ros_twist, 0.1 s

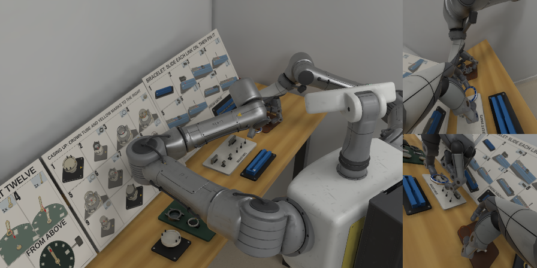R 606 -263 30, -10 9 -99, 62 78 1, 27, tips 15 21 122, 17 81 123, 7 47 80, -11 43 71. L 539 -157 83, 1 -1 -100, -59 81 -2, 23, tips 15 -22 123, 18 -74 123, 7 -48 68, -11 -47 60. Base. Camera -513 848 1120, 65 -49 -59, -60 -80 0

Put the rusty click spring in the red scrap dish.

right_twist: {linear: {x: 0.001, y: 0.000, z: -0.030}, angular: {x: 0.00, y: 0.00, z: 0.00}}
right_gripper: {position: 0.024}
right_thumb: {thumb_x: 0.000, thumb_y: 0.000, thumb_z: 0.000}
right_index: {index_x: 0.000, index_y: -0.010, index_z: 0.000}
right_middle: {middle_x: 0.000, middle_y: 0.000, middle_z: 0.000}
right_ring: {ring_x: 0.000, ring_y: 0.000, ring_z: 0.000}
left_twist: {linear: {x: 0.000, y: 0.000, z: 0.000}, angular: {x: 0.00, y: 0.00, z: 0.00}}
left_gripper: {position: 0.008}
left_thumb: {thumb_x: 0.000, thumb_y: 0.000, thumb_z: 0.000}
left_index: {index_x: 0.000, index_y: 0.000, index_z: 0.000}
left_middle: {middle_x: 0.000, middle_y: 0.000, middle_z: 0.000}
left_ring: {ring_x: 0.000, ring_y: 0.000, ring_z: 0.000}
cmd_vel: {linear: {x: 0.000, y: 0.000}, angular: {z: 0.00}}
